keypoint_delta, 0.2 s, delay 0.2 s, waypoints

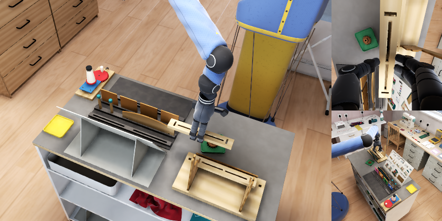R 172 1036 820, 0 100 -1, -40 -1 -91, 37, tips 0 -29 176, 15 30 178, -15 30 178. Base. Camera 2095, 2 74 67, 100 -3 0

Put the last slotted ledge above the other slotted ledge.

R547509414494500486505500511t500514495i500488496m500489497 B500500500
